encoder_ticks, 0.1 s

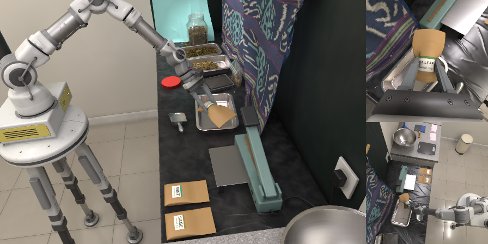R joints -28 59 -26 87 -23 17 -80, 672 27 126, 46 -34 -82, -81 -54 -24, 39. Torso joints 332. Camera 545 -879 798, 1 78 -63, 99 -9 -10
1725,2716,1757,3038,1790,2239,1135,39,332

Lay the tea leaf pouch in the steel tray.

1672,2764,1731,2947,1847,2339,1240,39,333
